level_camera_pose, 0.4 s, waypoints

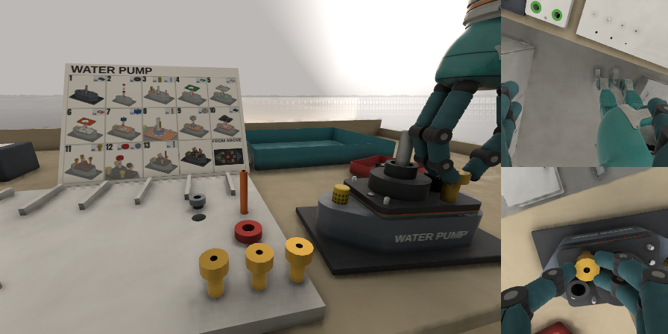R 244 79 237, 0 100 -1, -100 0 1, 16, tips 0 -17 145, 12 18 146, -12 16 146. L -355 -209 -18, 0 100 0, 88 0 48, 126, tips 0 75 145, 12 -74 147, -12 -74 147. Base. Head -29 18. Camera 189, 0 31 95, 100 0 0
R561520309500600499400500501016t500500500i500500500m500500500 L411448246500600500588500548126t500500500i500500500m500500500 B500500500 E500500

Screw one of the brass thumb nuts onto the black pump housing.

R561519309500600499400500492016t500499500i500501500m500501500 L411448245 E501499
